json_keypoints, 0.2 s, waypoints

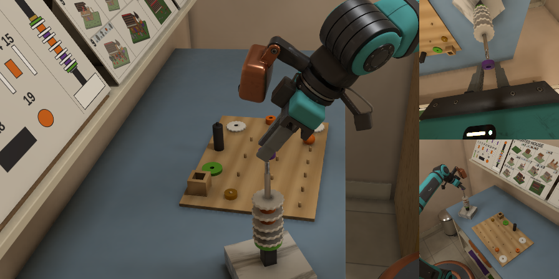R 519 296 1111, 57 3 -82, -5 100 0, 25. Camera 423 1002 1564, 22 -83 -52, -97 -22 -7
{"arm": {"points": [450.0, 293.0, 1209.0, 520.0, 273.7, 1110.8, 517.7, 318.8, 1110.7]}}

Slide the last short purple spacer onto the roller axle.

{"arm": {"points": [450.1, 293.5, 1201.5, 519.3, 287.0, 1103.2, 518.3, 307.0, 1103.2]}}
